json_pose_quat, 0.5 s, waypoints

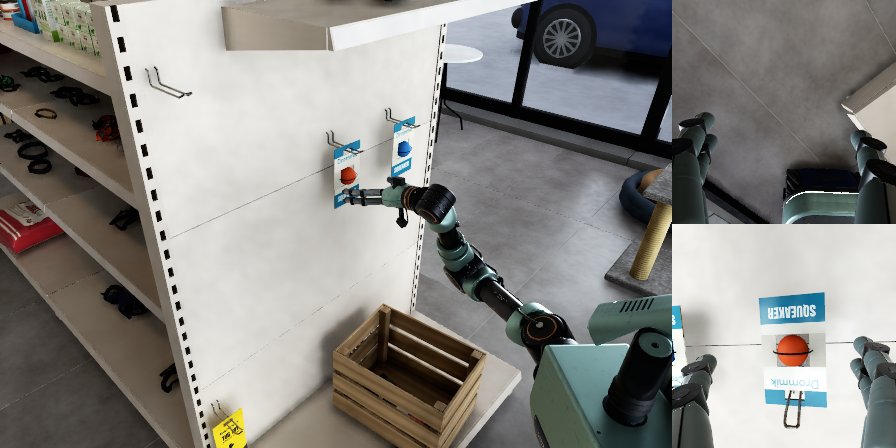R 443 -625 863, 56 -79 -24, 81 58 0, 126, tips 0 -75 145, 12 74 146, -12 74 146. L 656 237 314, 0 0 -100, 0 -100 0, 126, tips 0 75 145, 12 -74 147, -12 -74 147. Camera 563 550 1494, -2 -85 -53, -100 2 0
{"right": {"position": [0.443, -0.625, 0.863], "rotation": [0.547, 0.360, 0.701, -0.282], "gripper": 0.126, "thumb": [0.000, -0.075, 0.145], "index": [0.012, 0.074, 0.146], "middle": [-0.012, 0.074, 0.146]}, "left": {"position": [0.656, 0.237, 0.314], "rotation": [0.001, -1.000, 0.000, 0.001], "gripper": 0.126, "thumb": [0.000, 0.075, 0.145], "index": [0.012, -0.074, 0.147], "middle": [-0.012, -0.074, 0.147]}}

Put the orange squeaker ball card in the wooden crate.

{"right": {"position": [0.443, -0.629, 0.866], "rotation": [0.551, 0.359, 0.697, -0.285], "middle": [-0.012, 0.073, 0.146]}}
